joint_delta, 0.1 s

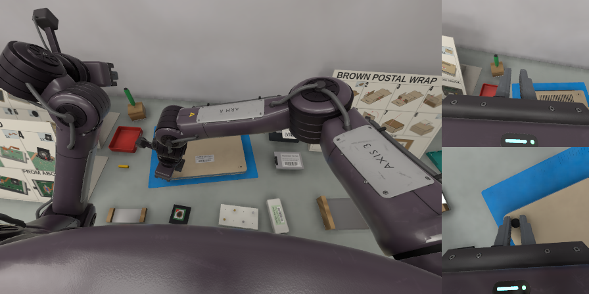R joints 83 -13 -108 77 -55 -6 -82, 372 218 41, 4 29 -96, 99 -14 0, 14. L joints 15 27 -3 136 65 -106 138, 500 332 332, 78 8 -62, 10 -99 0, 14. Torso joints 746. Base. Camera 124 10 641, 52 5 -85, 9 -100 0

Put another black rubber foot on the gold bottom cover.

R501500501500499500501512 L500499501500501500499500 B500500500
